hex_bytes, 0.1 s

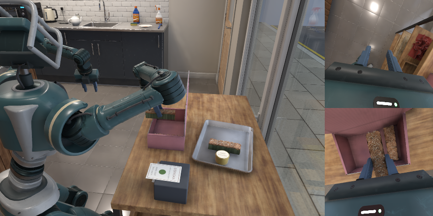R -11 528 925, 35 94 -2, -12 2 -99, 34. L -380 513 1145, -3 94 34, 100 1 4, 44. Base. Camera 662, 0 48 88, 100 0 0

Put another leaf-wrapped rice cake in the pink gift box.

7F780180F8037F480DB558008008008008008009A2800800800
